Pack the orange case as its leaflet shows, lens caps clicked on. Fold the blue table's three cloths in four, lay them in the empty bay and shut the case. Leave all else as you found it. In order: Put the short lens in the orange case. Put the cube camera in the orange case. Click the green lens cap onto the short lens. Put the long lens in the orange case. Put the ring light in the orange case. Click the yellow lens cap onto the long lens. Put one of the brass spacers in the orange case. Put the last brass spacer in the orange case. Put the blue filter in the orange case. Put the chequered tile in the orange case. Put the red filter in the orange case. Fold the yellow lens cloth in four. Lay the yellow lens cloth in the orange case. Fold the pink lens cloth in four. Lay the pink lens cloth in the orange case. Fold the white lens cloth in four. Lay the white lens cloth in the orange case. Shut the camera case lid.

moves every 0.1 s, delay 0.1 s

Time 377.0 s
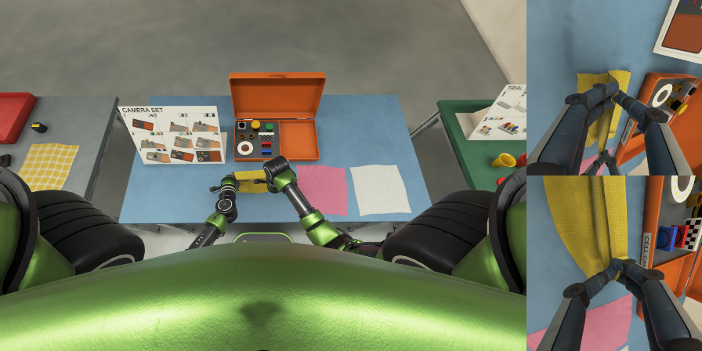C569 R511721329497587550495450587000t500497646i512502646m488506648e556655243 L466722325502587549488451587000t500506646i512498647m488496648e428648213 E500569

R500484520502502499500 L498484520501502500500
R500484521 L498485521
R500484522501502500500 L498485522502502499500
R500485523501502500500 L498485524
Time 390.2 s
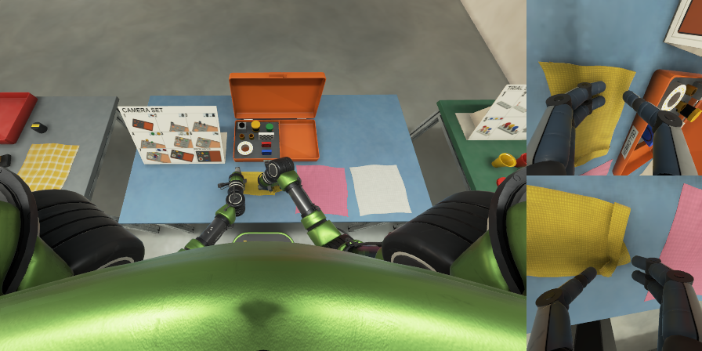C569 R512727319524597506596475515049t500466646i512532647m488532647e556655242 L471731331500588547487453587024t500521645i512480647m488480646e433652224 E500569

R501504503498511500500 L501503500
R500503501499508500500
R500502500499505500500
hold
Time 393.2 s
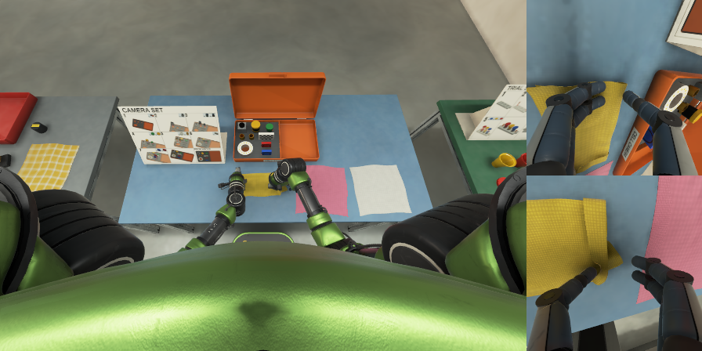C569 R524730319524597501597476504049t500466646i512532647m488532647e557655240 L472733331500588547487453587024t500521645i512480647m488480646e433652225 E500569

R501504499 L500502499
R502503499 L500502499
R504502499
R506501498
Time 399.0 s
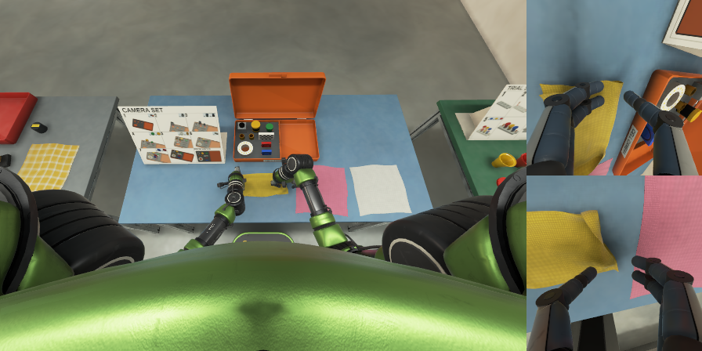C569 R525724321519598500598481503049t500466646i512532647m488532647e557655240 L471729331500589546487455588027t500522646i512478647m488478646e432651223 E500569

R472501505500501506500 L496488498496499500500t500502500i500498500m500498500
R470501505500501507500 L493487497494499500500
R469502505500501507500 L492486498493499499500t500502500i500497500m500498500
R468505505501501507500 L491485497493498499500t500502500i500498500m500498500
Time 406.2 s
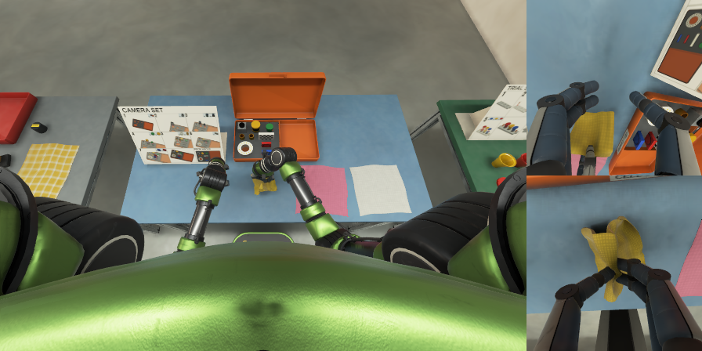C569 R500715326500600503600500504000t500493642i512507645m488508645e554655247 L455711327500599514481486597043t500531646i512471647m488470647e439651218 E500569

R502475499504496497500
R502476500504495497500
R502477500505494496500
R503480501506493496500
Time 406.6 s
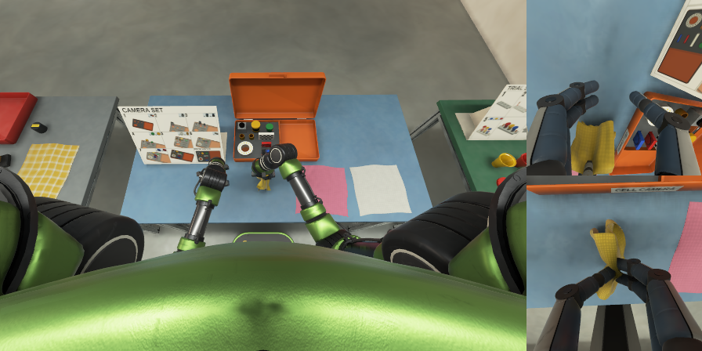C569 R501708326503600507600497508000t500493642i512507645m488507645e554655246 L455711327500599514481486597043t500531646i512471647m488470647e439651218 E500569

R504482502507492496500
R509485504508491496500
R514486507509489497500
R522487511509488497500
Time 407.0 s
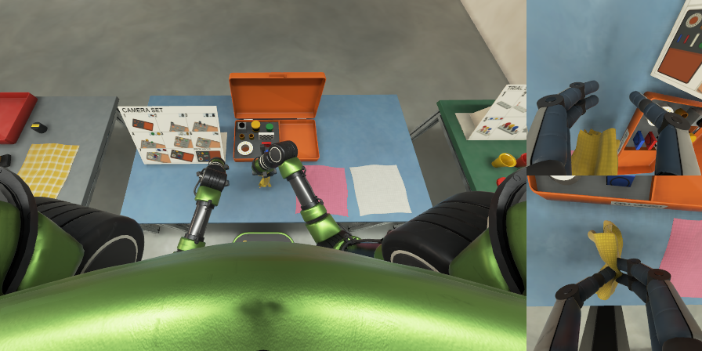C569 R502703327506599515598492516000t500493642i512507645m488507645e555655245 L455711327500599514481486597043t500531646i512471647m488470647e439651218 E500569

R529488515510486497500
R536489520510485496500
R541490523510484496500
R543491527510483495500
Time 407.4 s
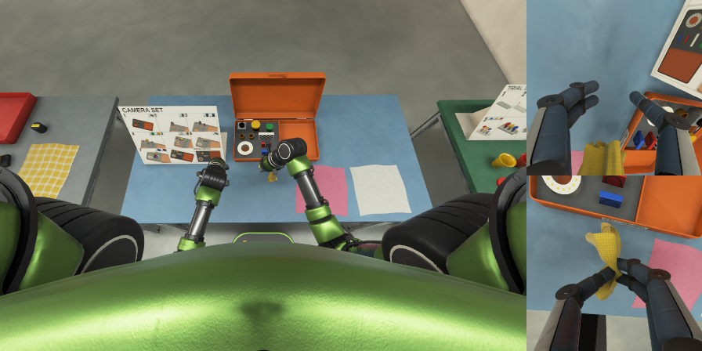C569 R511699333506596526595486530000t500493642i512507645m488507645e555655244 L455711327500599514481486597043t500531646i512471647m488470647e439651218 E500569

R544491529511482495500
R542492531511481494500
R540494532511481494500
R534496533510480493500
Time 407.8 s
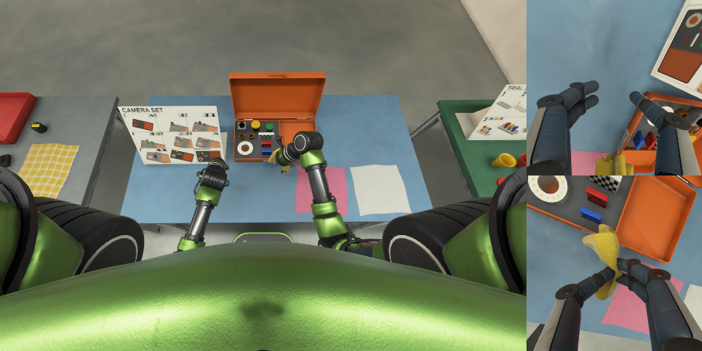C569 R526697344504592539585476547000t500493642i512507645m488507645e555655246 L455711327500599514481486597043t500531646i512471647m488470647e439651218 E500569

R529497533509479492500
R524498534509479490500
R520499536508479489500
R518499538508479489500
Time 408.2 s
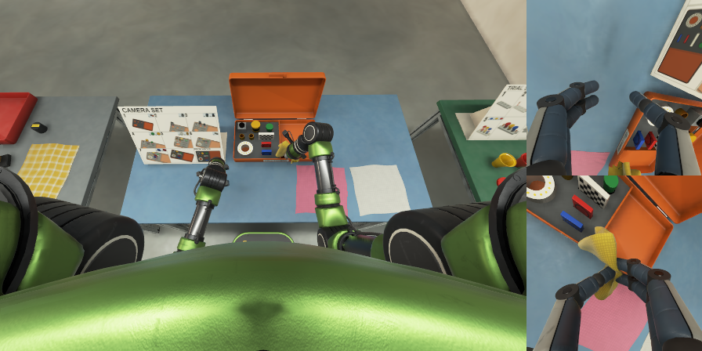C569 R534696353503588548572465560000t500494642i512507645m488507645e554654252 L455711327500599514481486597043t500531646i512471647m488470647e439651218 E500569

R516500540507480489500
R515499542507480489500
R514499542506481489500
R513499542506482489500
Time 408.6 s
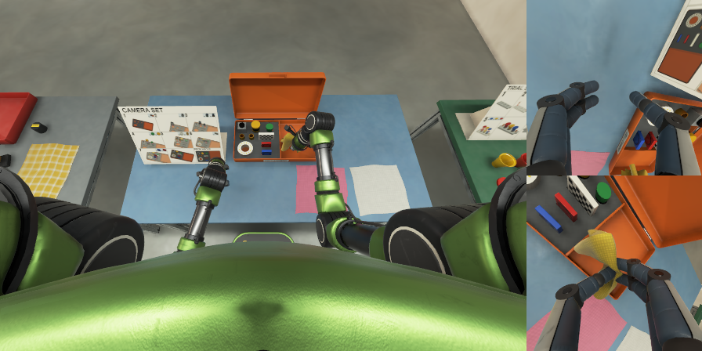C569 R539696366501584555552453571000t500494642i512507645m488507645e554653261 L455711327500599514481486597043t500531646i512471647m488470647e439651218 E500569

R512499540505484489500
R510499538504485489500
R508499536504486490500
R506499533503487491500
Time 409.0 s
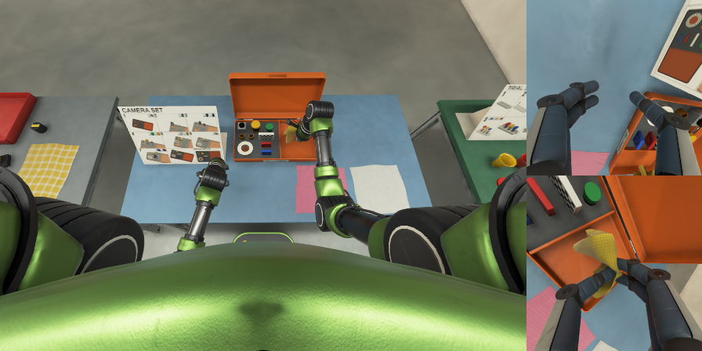C569 R542696381500580560531443576000t500494642i512507645m488507645e553649275 L455711327500599514481486597043t500531646i512471647m488470647e439651218 E500569

R505499530503489492500
R504499527502491493500
R503500524501492494500
R503501522501493495500
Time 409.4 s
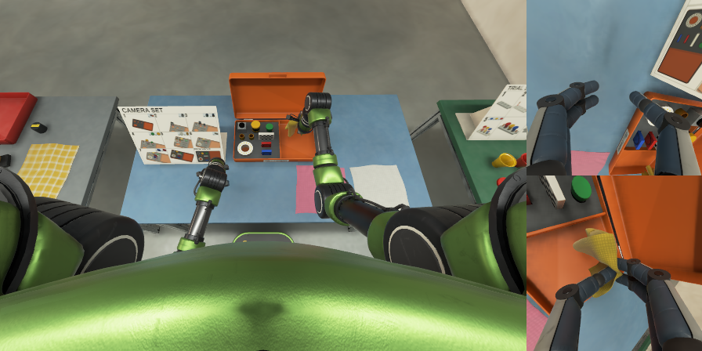C569 R544696389500579561519440578000t500494642i512507645m488507645e553646281 L455711327500599514481486597043t500531646i512471647m488470647e439651218 E500569

R502502521501494495500
R502503519500495496500
R502503518500495496500
R502503517500495496500
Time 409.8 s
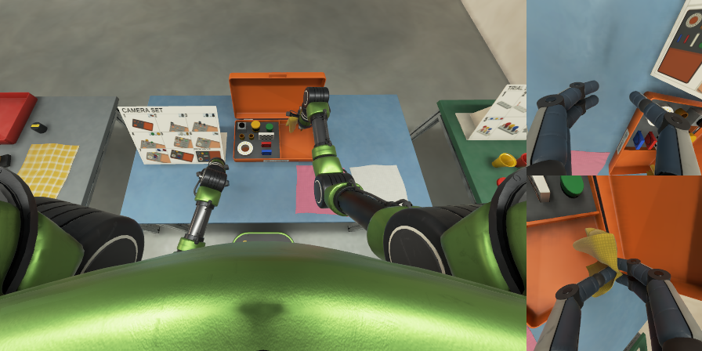C569 R544697396500579562511439578000t500494642i512507645m488507645e552643288 L455711327500599514481486597043t500531646i512471647m488470647e439651218 E500569

R502504516500496496500
R501504515500496497500
R501504514500496497500
R501504513500496497500
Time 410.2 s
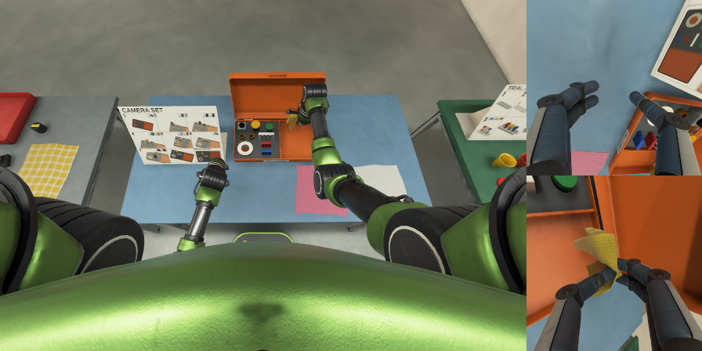C569 R545699401500579561505439579000t500494642i512507645m488507645e552640294 L455711327500599514481486597043t500531646i512471647m488470647e439651217 E500569

R501504512500496497500
R501503508
hold
hold
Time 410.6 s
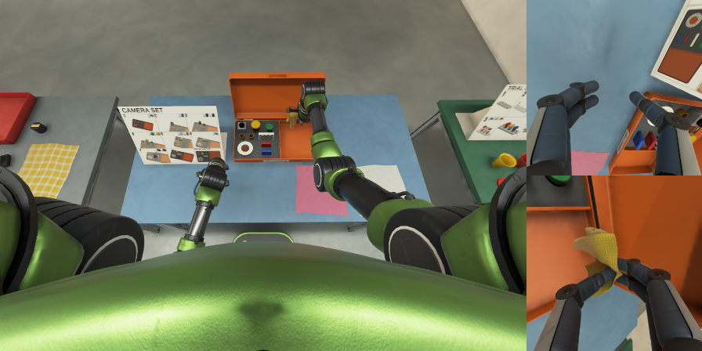C569 R545700405500579561500439579000t500494642i512507645m488507645e551636298 L455711327500599514481486597043t500531646i512471647m488470647e439651217 E500569

hold
hold
hold
hold
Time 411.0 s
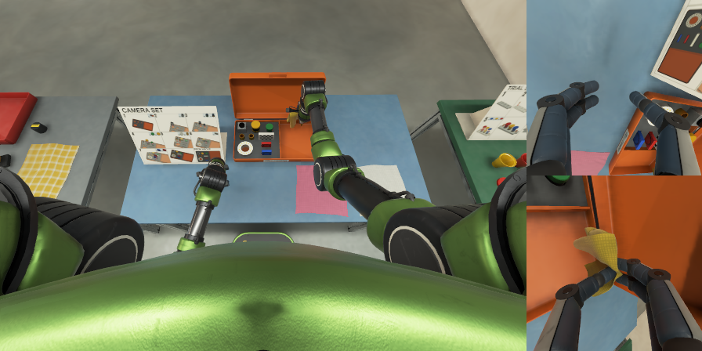C569 R545700405500579561500439579000t500494642i512507645m488507645e551636299 L455711327500599514481486597043t500531646i512471647m488470647e439651217 E500569

hold
R501499498500496497500
R501498497499492494500
R500497496499488491500
R500496495498486489500
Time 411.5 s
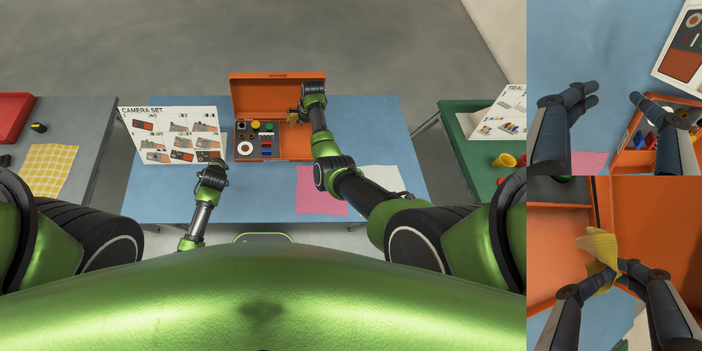C569 R545700405499579561494439579000t500494642i512507645m488507645e551636299 L455711327500599514481486597043t500531646i512471647m488470647e439651217 E500569

R500496495498486489500
R501497495498486489500
R500497495498485489500
R500497495498485489500
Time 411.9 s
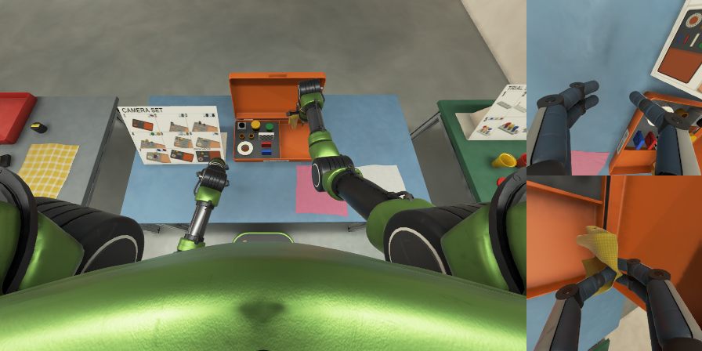C569 R546699404499581559472443577000t500494642i512507645m488507645e550636298 L455711327500599514481486597043t500531646i512471647m488470647e439651217 E500569

R500497496498485488500
R501497496499485488500
R501496496499484488500
R501496496498483488500
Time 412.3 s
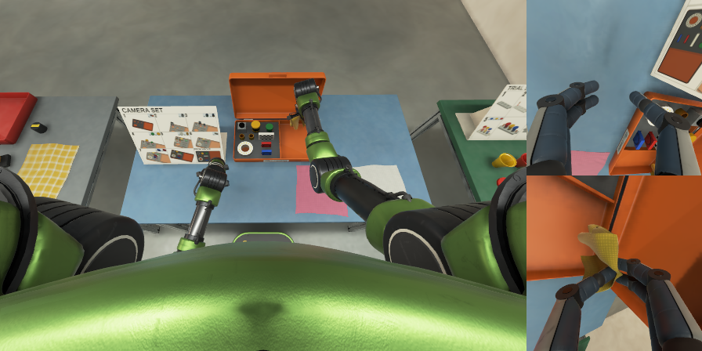C569 R546699403500582558453449572000t500494642i512507645m488507645e548637297 L455711327500599514481486597043t500531646i512471647m488470647e439651217 E500569

R500497496497483488500
R501497496497483488500
R501498496497482488500
R501497497496481488500
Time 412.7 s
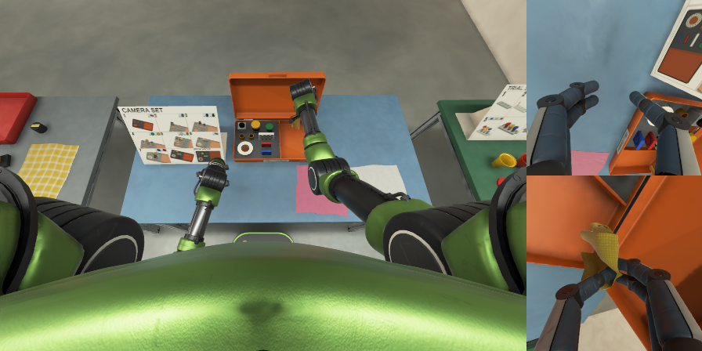C569 R546698402500584555434458563000t500494642i512507645m488507645e547637297 L455711327500599514481486597043t500531646i512471647m488470647e439651217 E500569

R500497497496481487500
R500497497495480487500
R500498497495480487500
R501498497494479488500
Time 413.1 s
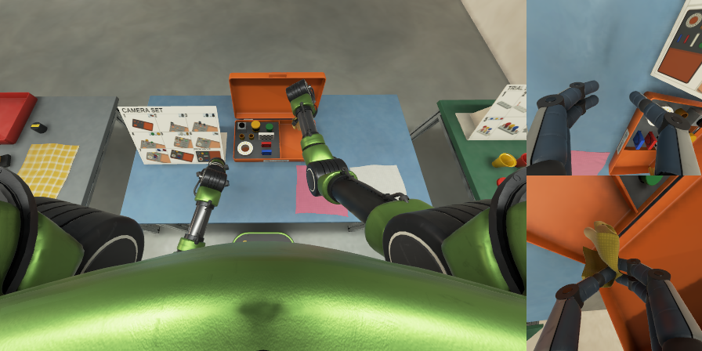C569 R546697401500586551419470551000t500494642i512507645m488507645e546638296 L455711327500599514481486597043t500531646i512471647m488470647e439651217 E500569

R501498497494478488500
R501498497494478488500
R501498497494478488500
R501498497494477489500
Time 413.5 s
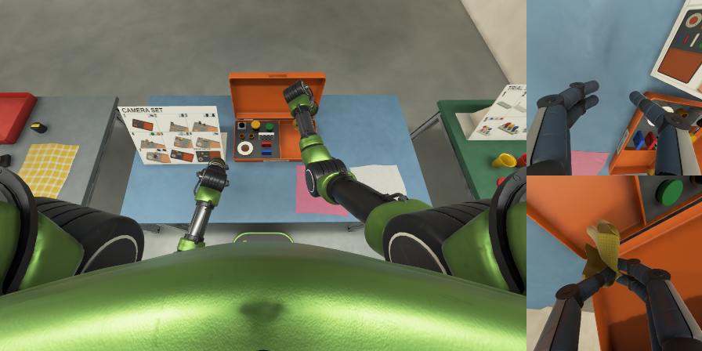C569 R546697400500589545405485529000t500494642i512507645m488507645e545638296 L455711327500599514481486597043t500531646i512471647m488470647e439651217 E500569

R501498498493477489500
R500499498494476489500
R500499499494476490500
R500499499494476490500
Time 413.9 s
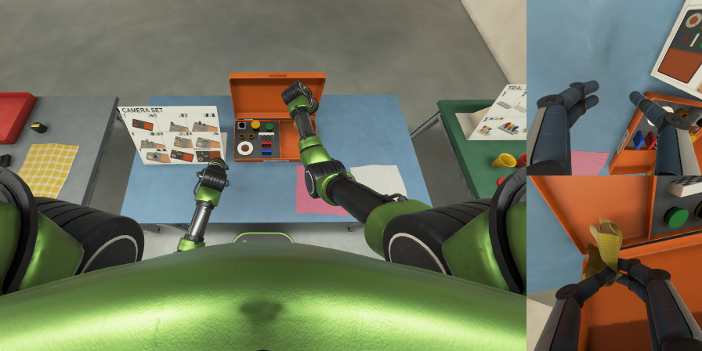C569 R546697400500592539400497508000t500494642i512507645m488507645e545638295 L455711327500599514481486597043t500531646i512471647m488470647e439651217 E500569

R501499500495476491500
R501499501495476491500m500494498
R501499501496475491500
R501499501497475492500
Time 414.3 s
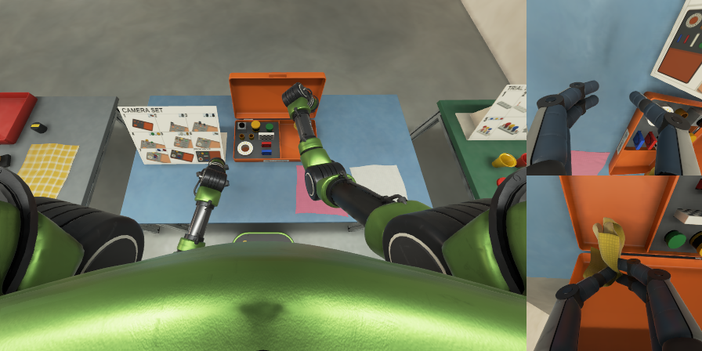C569 R546697400500595532403507478000t500494642i512507645m488507645e546639293 L455711327500599514481486597043t500531646i512471647m488470647e439651217 E500569

R500500501497476492500
R500501501497476492500
R500500502498477493500
R501500502499477493500
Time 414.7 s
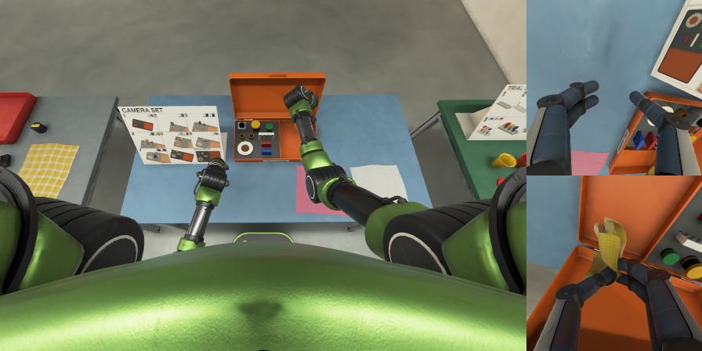C569 R546697401500596529413514453000t500494642i512507645m488507645e546641292 L455711327500599514481486597043t500531646i512471647m488470647e439651217 E500569

R501500502499478493500
R501501501499478493500
R500501501500479494500
R500500502500479494500
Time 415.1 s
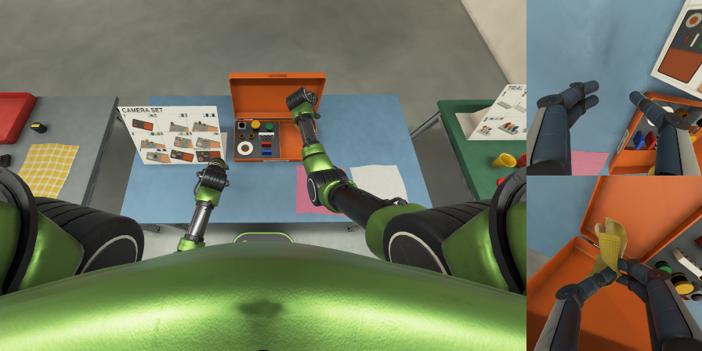C569 R546698402500596527426519436000t500494642i512507645m488507645e547642290 L455711327500599514481486597043t500531646i512471647m488470647e439651217 E500569

R500500502501480494500
R500500502501481494500
R500502501501481495500
R500501502501482495500
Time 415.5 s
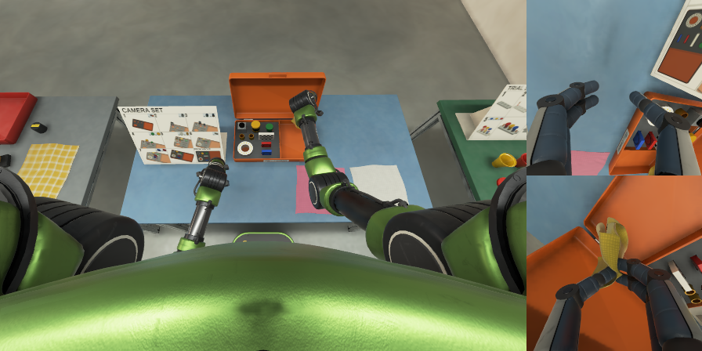C569 R546698403500596528444523420000t500494642i512507645m488507645e549643287 L455711327500599514481486597043t500531646i512471647m488470647e439651218 E500569

R500501502502482495500
R500501503502482495500
R500502502502483495500
R500502502502483495500
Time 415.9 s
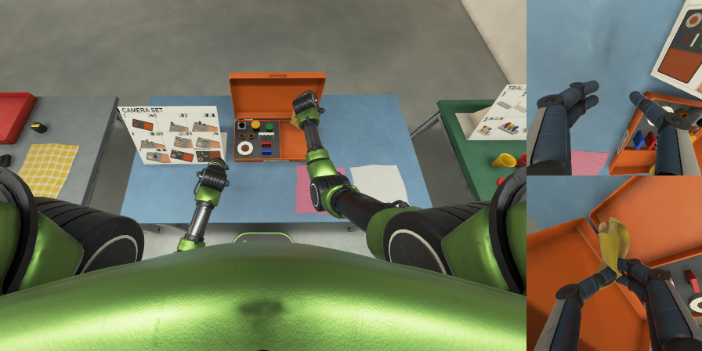C569 R546699404500596529462527411000t500494642i512507645m488507645e550644286 L455711327500599514481486597043t500531646i512471647m488470647e439651218 E500569

R500502502501484495500
R500501502501484495500
R500501503501484496500
R500501503502485496500
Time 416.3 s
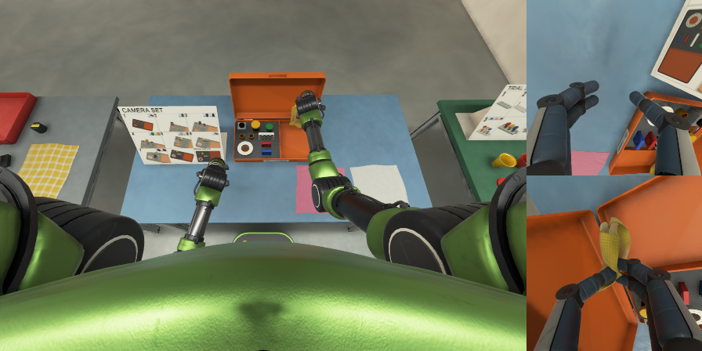C569 R546700405500595530478529407000t500494642i512507645m488507645e551644286 L455711327500599514481486597043t500531646i512471647m488470647e439651218 E500569

R501501502501489497500
R500500500501493498500
hold
R500499499
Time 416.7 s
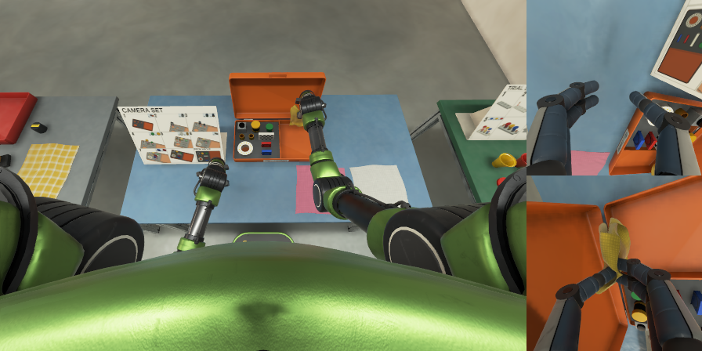C569 R546700406500595531490531405000t500494642i512507645m488507645e552644286 L455711327500599514481486597043t500531646i512471647m488470647e439651218 E500569

hold
hold
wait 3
R500503498
R500507496
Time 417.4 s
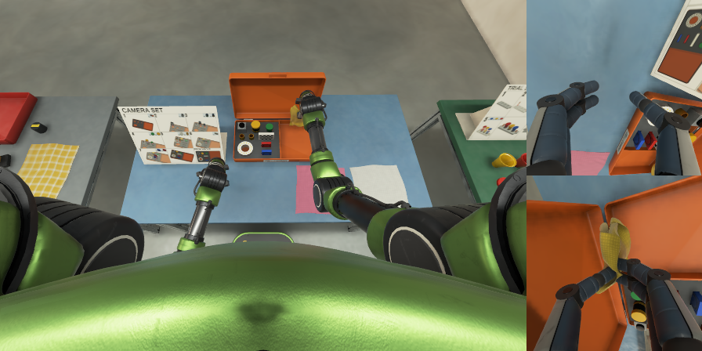C569 R546700406500595531490531405000t500494642i512507645m488507645e552644285 L455711327500599514481486597043t500531646i512471647m488470647e439651218 E500569

R500510494
R500511493
R500511493501500500500
R500511492
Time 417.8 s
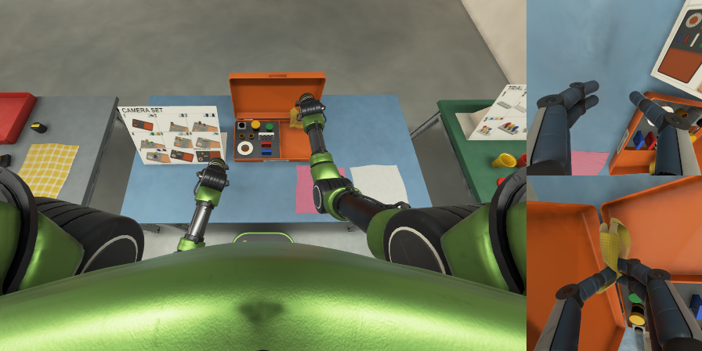C569 R546703404500595531490531405000t500494642i512507645m488507645e552645285 L455711327500599514481486597043t500531646i512471647m488470647e439651218 E500569

R500511491
R500511490502500500500
R500511488
R500510486502500500500
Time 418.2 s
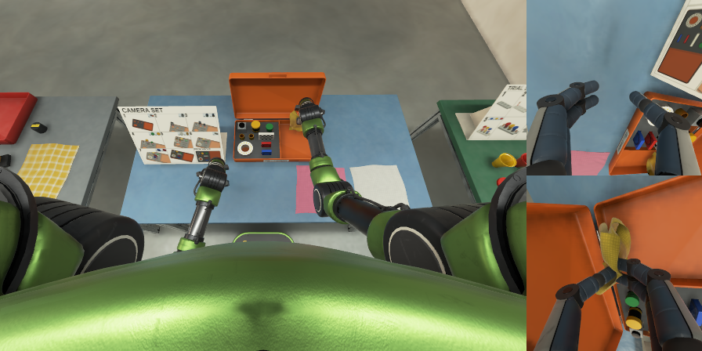C569 R546707402500595532490532406000t500494642i512507645m488507645e552646282 L455711327500599514481486597043t500531646i512471647m488470647e439651218 E500569

R499509484
R499509483502500500500
R500508482
R500508482502499500500
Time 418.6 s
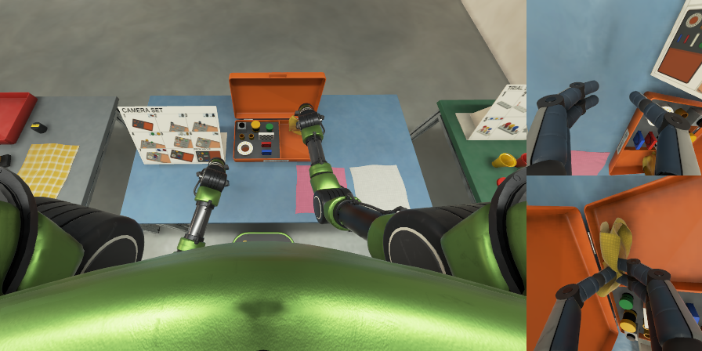C569 R546710397500594534490534406000t500494642i512507645m488507645e552648278 L455711327500599514481486597043t500531646i512471647m488470647e439651218 E500569

R500507483
R500508483501498499500
R500508484
R500509484501499499500
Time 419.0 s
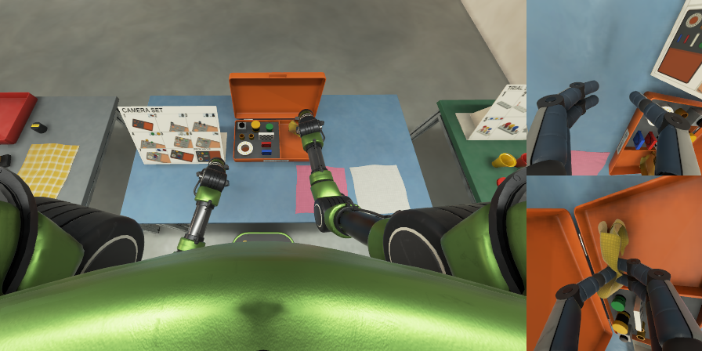C569 R546713392500593536492535407000t500494642i512507645m488507645e553650272 L455711327500599514481486597043t500531646i512471647m488470647e439651218 E500569

R500509485502499500500
R500509485
R500510486501499500500
R500510488
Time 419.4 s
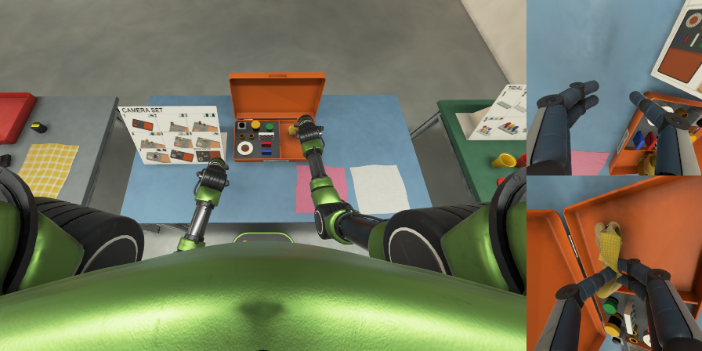C569 R546716388500593537493537407000t500494642i512507645m488507645e553651267 L455711327500599514481486597043t500531646i512471647m488470647e439651218 E500569

R500507491501499499500
hold
R500501497
hold
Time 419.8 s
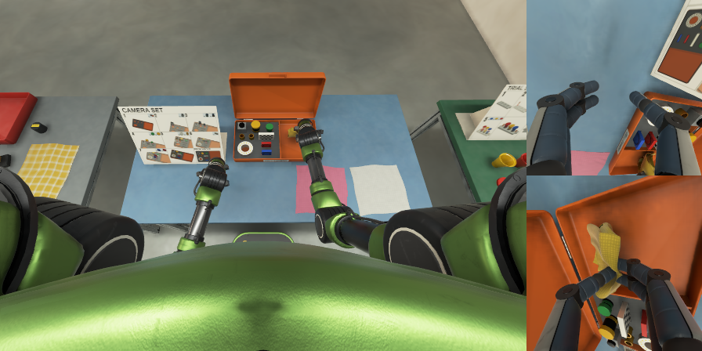C569 R546718386500593538494537407000t500494642i512507645m488507645e553652265 L455711327500599514481486597043t500531646i512471647m488470647e439651218 E500569

hold
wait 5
R501502495
R501505492
R501508488
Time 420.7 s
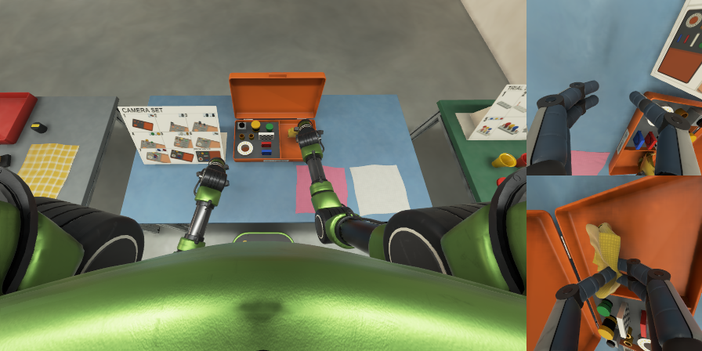C569 R546719385500593538494538408000t500494642i512507645m488507645e553652264 L455711327500599514481486597043t500531646i512471647m488470647e439651218 E500569

R500509487501500500500
R500510486
R500510485502500500500
R500510485
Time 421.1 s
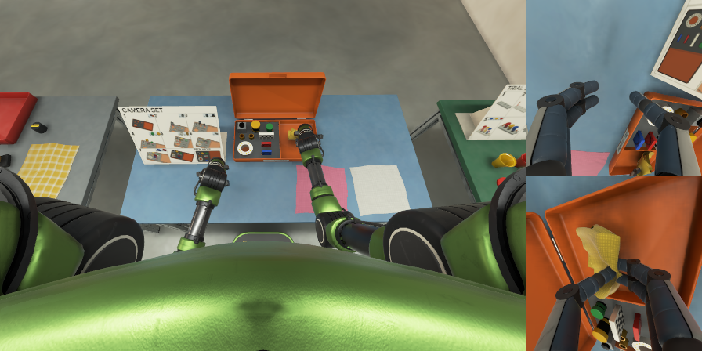C569 R546722381500592539494538408000t500494642i512507645m488507645e554653260 L455711327500599514481486597043t500531646i512471647m488470647e439651218 E500569

R500510484
R500508486501499500500
R500508486501499500500
R500507488
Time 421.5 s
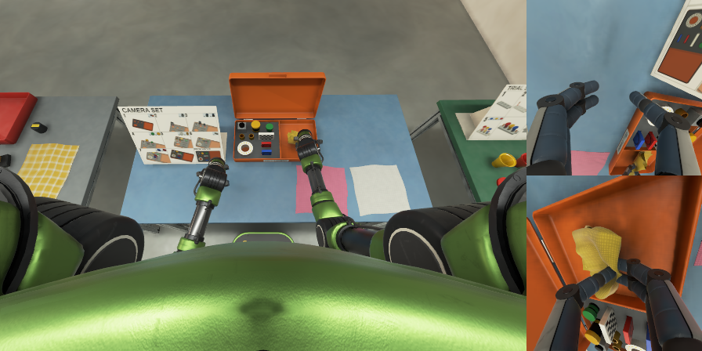C569 R546725377500592539494539408000t500494642i512507645m488507645e554654257 L455711327500599514481486597043t500531646i512471647m488470647e439651218 E500569

R500505489502499500500
R499503492501499500500
hold
R500500498
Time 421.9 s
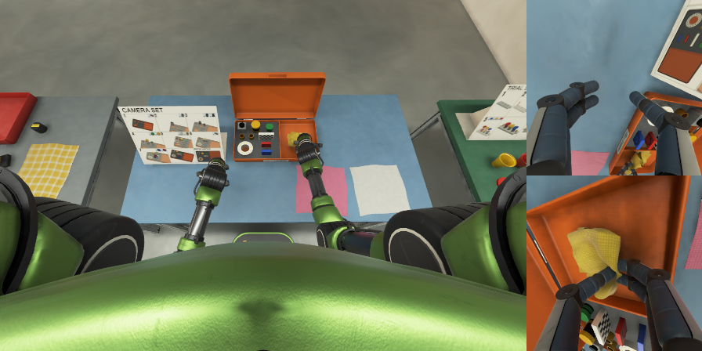C569 R546726374499591541495540409000t500494642i512507645m488507645e554654254 L455711327500599514481486597043t500531646i512471647m488470647e439651218 E500569

hold
hold
hold
R500500498496500500500
R500501496492500500500
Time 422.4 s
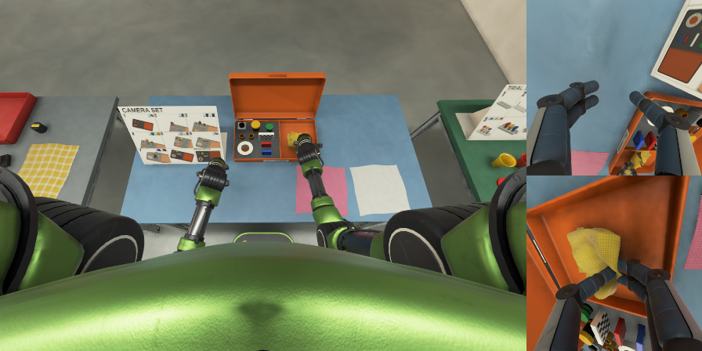C569 R546727374499591540495540409000t500494642i512507645m488507645e554654254 L455711327500599514481486597043t500531646i512471647m488470647e439651218 E500569

R500501495488500500500
R500502495487500500500
R500502495486500500500
R500502495487500500500t500506498
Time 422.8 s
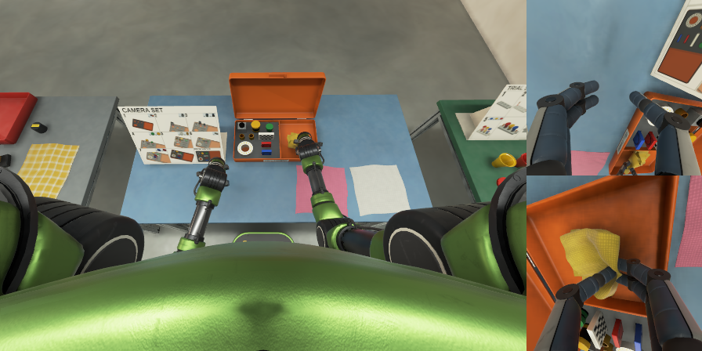C569 R546727373500596530495529405000t500494642i512507645m488507645e554654257 L455711327500599514481486597043t500531646i512471647m488470647e439651218 E500569

R500500496490500500500t500503499i500497498m500497498
Rt500497501i500502500m500502500
Rt500493503i500506502m500505502
Rt500492503i500506502m500506502
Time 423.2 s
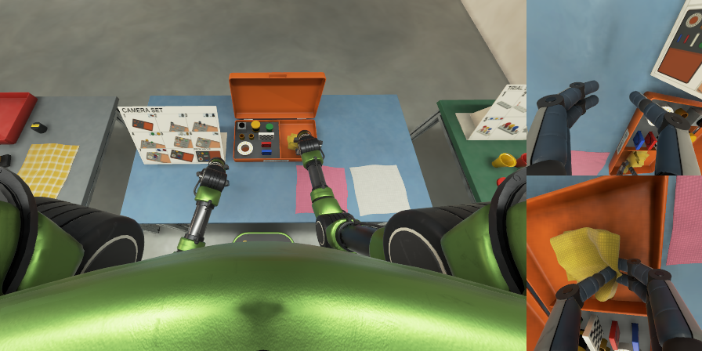C569 R546728371500598520495519402000t500493643i512508645m488508645e554653260 L455711327500599514481486597043t500531646i512471647m488470647e439651218 E500569

hold
Rt500495501i500505500m500505500
hold
R500499499
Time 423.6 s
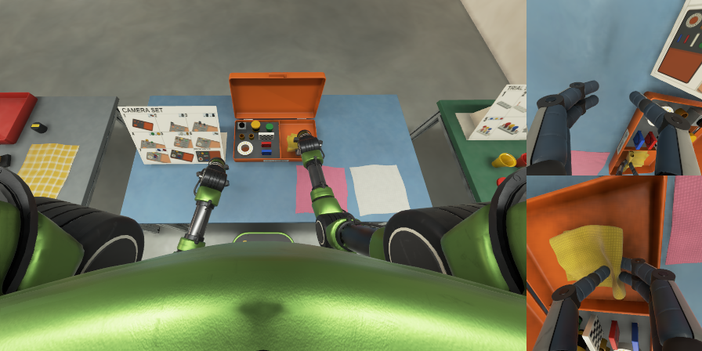C569 R546728371500598519495519402013t500484646i512515647m488515647e554653260 L455711327500599514481486597043t500531646i512471647m488470647e439651218 E500569

hold
Rt500497500i500503500m500503500
hold
hold
R500499499
